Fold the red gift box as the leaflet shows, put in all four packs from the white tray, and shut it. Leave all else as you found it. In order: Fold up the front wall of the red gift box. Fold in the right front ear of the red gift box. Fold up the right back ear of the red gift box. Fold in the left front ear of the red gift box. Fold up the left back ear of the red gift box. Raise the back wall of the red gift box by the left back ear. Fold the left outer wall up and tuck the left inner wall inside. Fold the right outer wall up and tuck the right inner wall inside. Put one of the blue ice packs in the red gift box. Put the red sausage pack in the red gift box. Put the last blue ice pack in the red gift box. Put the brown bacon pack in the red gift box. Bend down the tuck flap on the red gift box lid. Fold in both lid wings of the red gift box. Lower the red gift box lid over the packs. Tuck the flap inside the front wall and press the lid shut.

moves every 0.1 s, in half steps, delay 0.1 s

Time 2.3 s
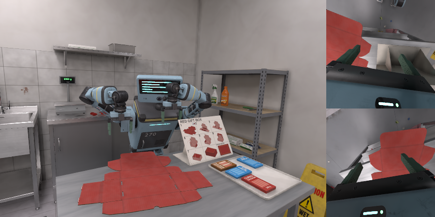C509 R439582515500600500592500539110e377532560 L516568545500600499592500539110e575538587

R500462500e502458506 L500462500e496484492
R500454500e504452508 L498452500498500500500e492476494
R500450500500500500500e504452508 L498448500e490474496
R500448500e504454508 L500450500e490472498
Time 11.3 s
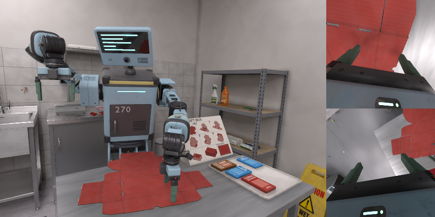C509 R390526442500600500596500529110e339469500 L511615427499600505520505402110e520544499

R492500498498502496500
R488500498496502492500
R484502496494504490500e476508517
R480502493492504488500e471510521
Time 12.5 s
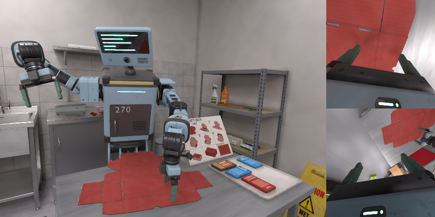C509 R380529438535592481592470526110e319483512 L511615427499600505520505402110e521543499

R512512492483498464500e457570521
R524514493483496462500e462578513
R536508493481496461500e468586505
R546506493481494460500e476590497
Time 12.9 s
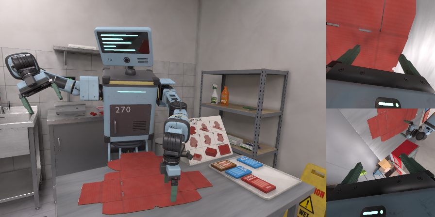C509 R383532437558576471580450532110e310498516 L511614427499600505520505402110e521544499

R556504493483492460500e484596488
R560498490483490460500e497594478
R558502481487492464500e505596468
R559508473491492468500e517594456
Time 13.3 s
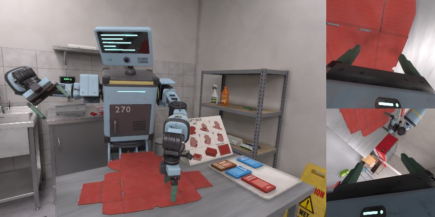C509 R395533435579551467561434544110e306518514 L511615427499600505520505402110e520543499

R561512468493492472500e527588449
R569516466495490476500e537578443
R581528470497488480500e548574439
R593540478494484488500e558564435
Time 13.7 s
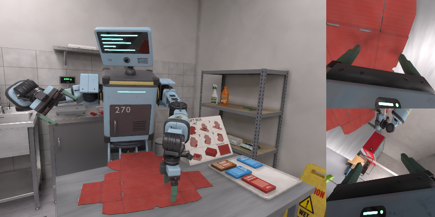C509 R409536428590533471543426551110e312537503 L511615427499600505521505402110e521544499

R606562489494478498500e568558432
R614578499492472508500e574546432
R620584513488470514500e578534434
R619586525484468518500e580526440
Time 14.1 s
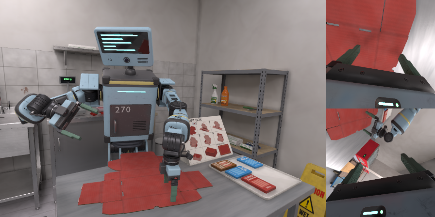C509 R433550426594532486533429562110e326550489 L511615427499600505520505402110e520544499

R617584535483464520500e584516442
R613578541481464522500e585506444
R609576549477464523500e585500450
R601574553475462523500e585492454
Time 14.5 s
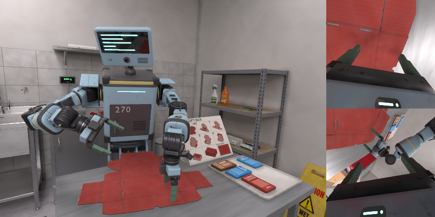C509 R458567434589545505524442578110e344554476 L511615427499600505520505402110e520543499

R589566552475462523500e585484460
R577566550473464523500e583482466
R567560548471464523500e579478470
R555560543473466523500e575476474
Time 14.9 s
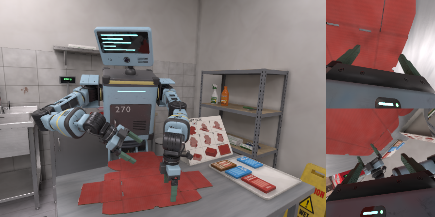C509 R476582445577561519508462592110e362551467 L511614427499600505520505402110e520543499

R545554537473468523500e571474480
R537546531473468521500e566472484
R529542525475472519500e560472488
R522540519477474519500e554474491
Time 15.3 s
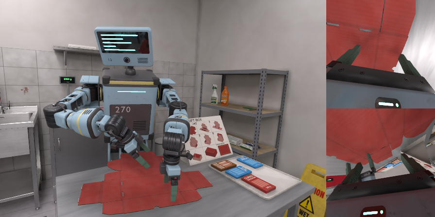C509 R486593453560577522489481597110e377546463 L511615427499600505520505402110e520543499

R516532512478476517500e548474495
R512528510480480515500e540478497
R508522506482484514500e534480499
R506518504486486510500e528484499
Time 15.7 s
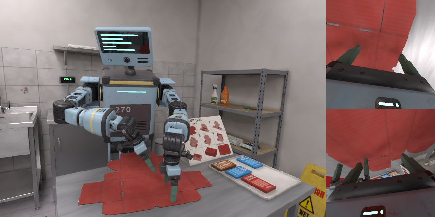C509 R489600456547587518474494596110e388541461 L511615427499600505520505402110e520543499

R504512500488488508500e522486501
R502512500492492508500e518492500
R502504500496494504500e512494500
R500504500498498502500
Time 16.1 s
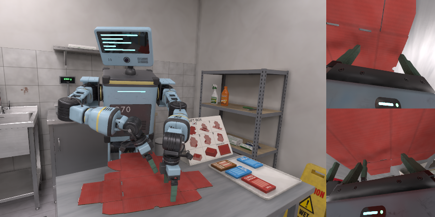C509 R490603456540590514467500594110e393538461 L511615427499600505520505402110e520543499

hold
R500500500500500500500
hold
R500500500500500500481
R500512502
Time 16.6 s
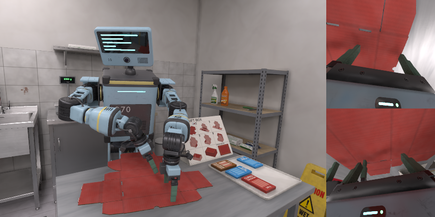C509 R490603456540591514466500594110e394538461 L511615427499600505520505402110e520544499

R500532502500500500460
R502554504500500500466
R502568504500500500472
R502566504
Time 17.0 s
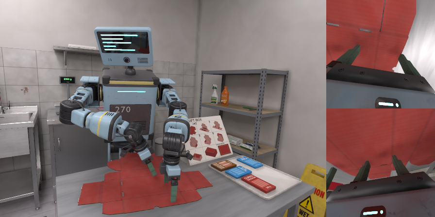C509 R490611456540591514466500594056e395541462 L511615427499600505520505402110e520544499

R502550502
R502536500e508516504
R500530500e506510504
R492534504 L492502498
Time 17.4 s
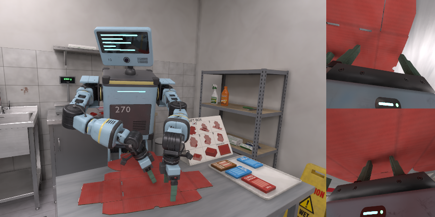C509 R491619457540590514466500594050e396547464 L511614428499600505520505402110e520543499

R482536512 L482500492
R469536519 L472500489
R455536527 L464496491
R451536529 L464494491
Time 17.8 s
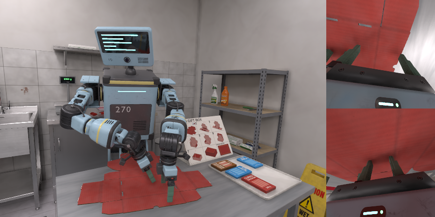C509 R489619458543589514467501594047e394547463 L507615427498600505521505402110e516544499

R451536527 L466494491
R461536521 L476496491
hold
R480536511
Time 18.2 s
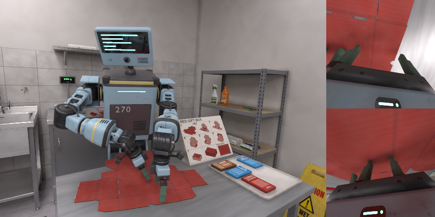C509 R484619461543589514467501595047e387547463 L501614426499600505520505402110e507543498

L500498498
hold
hold
hold
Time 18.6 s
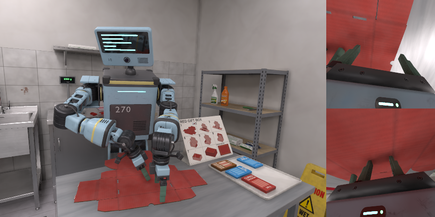C509 R484619461543589514467501595048e387547463 L501614426499600505520505402110e507543498

hold
R480536513
R475536519
R473536525
R473536525
R477536521
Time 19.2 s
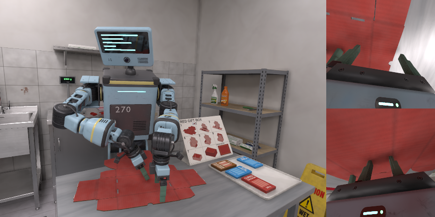C509 R482619462543589514467501595046e385547463 L501614426499600505520505402110e507543498

hold
hold
hold
R492536508 L514512504
